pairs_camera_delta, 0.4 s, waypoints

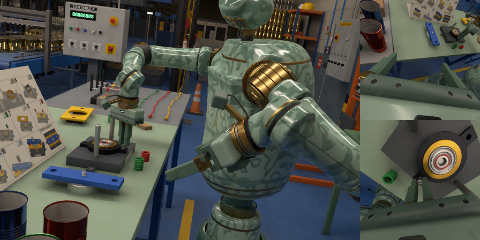R -185 72 1233, -13 96 25, -80 -25 54, 12. L 16 80 716, -74 37 56, 48 -30 83, 110. Base. Camera 470, 13 -96 -25

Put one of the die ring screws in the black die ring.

R: position x=+0 y=+5 z=+2 grip=-12 | L: position x=+0 y=+0 z=+0 | base forward=+0 left=+0 turn_left=+0.0
